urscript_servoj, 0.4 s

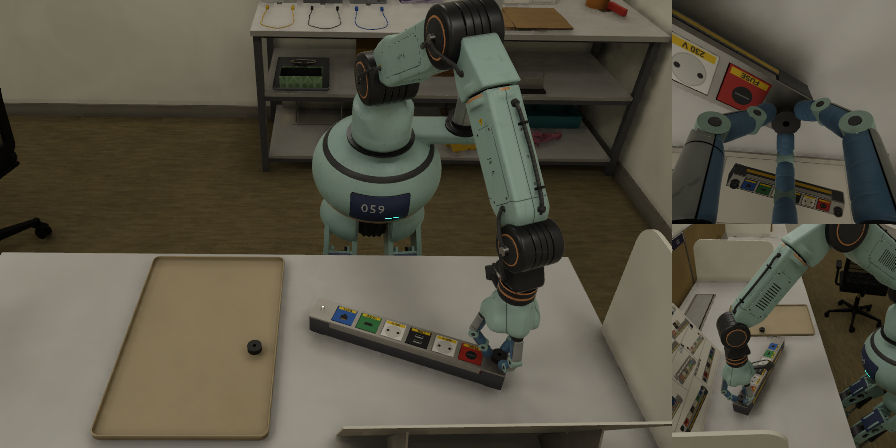R joints -17 42 85 -3 43 -49, 522 175 65, 0 1 -100, 36 93 1, 22, tips 0 -17 146, 18 9 146, -16 11 146. Torso joints 244. Base. Camera 1164 -128 855, -79 2 -62, 1 100 2
servoj([-0.3028, 0.7417, 1.4893, -0.0533, 0.7546, -0.8621])
rq_move(216)
set_thumb([0.000, -0.017, 0.146])
set_index([0.018, 0.009, 0.146])
set_middle([-0.016, 0.011, 0.146])
set_torso([0.244])
set_base([0.000, 0.000, 0.0000])

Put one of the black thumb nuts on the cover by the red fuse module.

servoj([-0.3045, 0.7376, 1.5027, -0.0518, 0.7348, -0.0015])
rq_move(243)
set_thumb([0.000, -0.006, 0.141])
set_index([0.001, 0.002, 0.138])
set_middle([-0.002, 0.001, 0.138])
set_base([0.000, 0.000, 0.0001])
